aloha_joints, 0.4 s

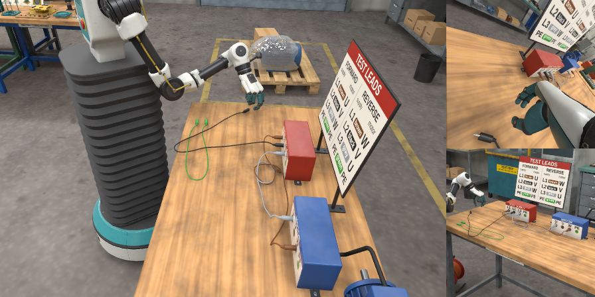R joints 17 9 92 -26 -102 73, 447 -387 77, 0 3 -100, 13 -99 -3, 26, tips 15 26 125, 24 67 126, 6 67 125, -10 40 66, -21 39 60. Torso joints 441. Base. Camera -310 -1366 780, 42 67 -61, 86 -51 2
[0.298, 0.165, 1.612, -0.456, -1.775, 1.277, 0.27, 0.015, 0.026, 0.125, 0.024, 0.067, 0.126, 0.006, 0.067, 0.125, -0.010, 0.040, 0.066, -0.021, 0.039, 0.060, 0.441, 0.000, 0.000, 0.000]

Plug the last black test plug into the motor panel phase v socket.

[0.248, -0.008, 1.658, -0.626, -1.668, 1.146, 0.27, 0.015, 0.026, 0.125, 0.024, 0.067, 0.126, 0.006, 0.067, 0.125, -0.010, 0.040, 0.066, -0.021, 0.040, 0.060, 0.442, 0.000, 0.000, 0.000]
